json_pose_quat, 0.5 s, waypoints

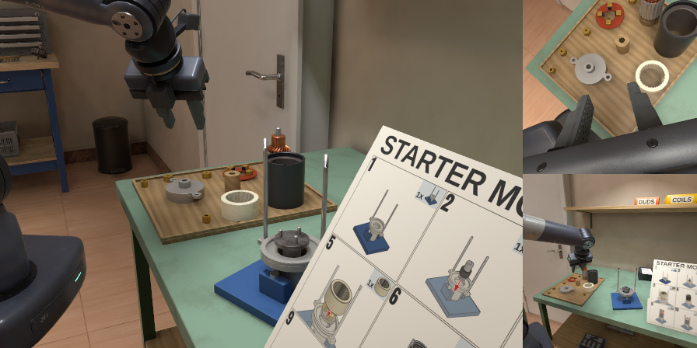R 380 125 191, 8 58 -81, 99 -13 1, 42. Camera 577 -656 394, -9 93 -35, 100 9 -1
{"arm": {"position": [0.380, 0.125, 0.191], "rotation": [0.198, -0.713, -0.630, -0.234], "gripper": 0.042}}

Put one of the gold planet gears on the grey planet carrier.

{"arm": {"position": [0.305, 0.263, 0.077], "rotation": [0.248, -0.637, -0.693, -0.230], "gripper": 0.036}}
